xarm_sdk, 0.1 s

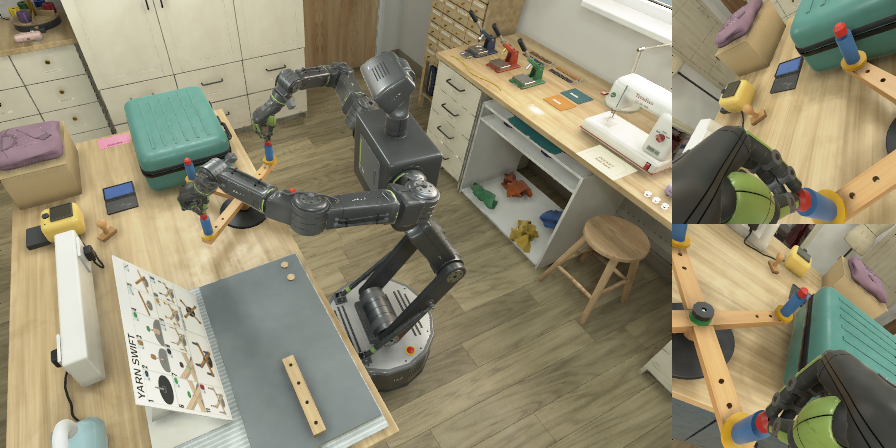R 350 -375 184, -1 0 -100, 100 -4 -1, 0, tips 15 40 125, 24 51 125, 6 51 126, -10 40 66, -21 39 59. L 619 -63 184, 0 0 -100, -72 69 0, 0, tips 15 -41 125, 24 -53 126, 6 -50 126, -10 -40 66, -21 -39 60. Base. Camera 533 998 1150, -21 -66 -72, -95 31 0
right.set_servo_cartesian([350.3, -374.8, 184.4, -179.4, 0.1, 87.8])
right.set_gripper_position(0)
right.move_thumb(15.3, 40.3, 124.9)
right.move_index(24.1, 50.9, 125.5)
right.move_middle(6.0, 51.2, 125.7)
right.move_ring(-10.2, 40.4, 66.1)
right.move_little(-21.2, 38.6, 59.4)
left.set_servo_cartesian([619.4, -63.4, 183.7, 179.9, -0.2, -133.7])
left.set_gripper_position(0)
left.move_thumb(15.3, -41.1, 124.9)
left.move_index(24.2, -52.9, 125.6)
left.move_middle(6.0, -50.3, 125.8)
left.move_ring(-9.9, -40.5, 65.9)
left.move_little(-21.4, -39.3, 59.6)
base.move(0.0, 0.0, 0.0)

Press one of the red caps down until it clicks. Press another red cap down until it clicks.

right.set_servo_cartesian([349.7, -374.4, 178.3, -179.3, 0.1, 87.8])
right.move_thumb(15.8, 48.9, 121.3)
right.move_index(22.1, 45.9, 123.4)
right.move_middle(6.0, 47.5, 123.4)
right.move_ring(-10.3, 40.4, 63.1)
right.move_little(-21.2, 39.6, 57.4)
left.set_servo_cartesian([619.1, -62.8, 176.9, 179.8, -0.2, -133.7])
left.move_thumb(15.2, -46.8, 122.9)
left.move_index(24.0, -52.2, 125.3)
left.move_middle(6.0, -48.7, 124.5)
left.move_ring(-9.9, -40.5, 63.9)
left.move_little(-21.4, -39.3, 57.6)
base.move(0.0, -0.2, 0.0)
